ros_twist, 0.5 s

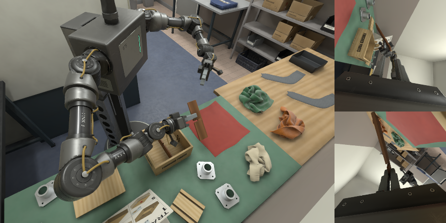R 499 -159 1049, 63 77 -13, -56 32 -76, 5. L 496 69 1081, 0 -100 0, 0 0 100, 28. Base. Camera 510 -648 1639, -18 62 -77, 95 31 4

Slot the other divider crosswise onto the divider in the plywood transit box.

right_twist: {linear: {x: -0.055, y: 0.149, z: 0.039}, angular: {x: -0.10, y: -0.73, z: 0.72}}
right_gripper: {position: 0.000}
left_twist: {linear: {x: 0.000, y: 0.000, z: 0.000}, angular: {x: 0.00, y: 0.00, z: 0.00}}
left_gripper: {position: 0.028}
cmd_vel: {linear: {x: 0.000, y: 0.000}, angular: {z: 0.000}}
